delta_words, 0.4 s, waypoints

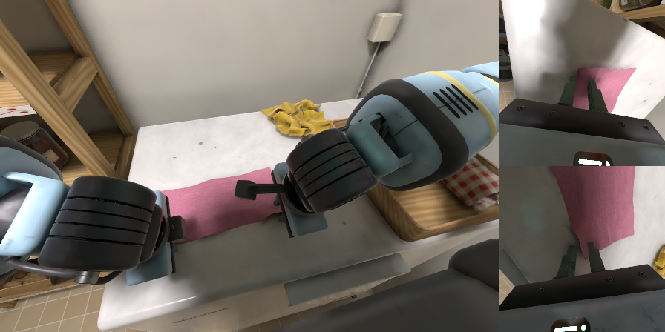R 66 363 208, -10 94 32, -23 -33 92, 23. L -146 366 148, -9 95 31, -24 -32 91, 23. Base. Camera 391, 0 74 67, 100 0 0

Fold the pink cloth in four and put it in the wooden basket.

R right 5 up 13 near 20 tipnear 9 tipright 2 open 5 L right 5 up 13 near 21 tipnear 9 tipright 2 open 5 B500500500
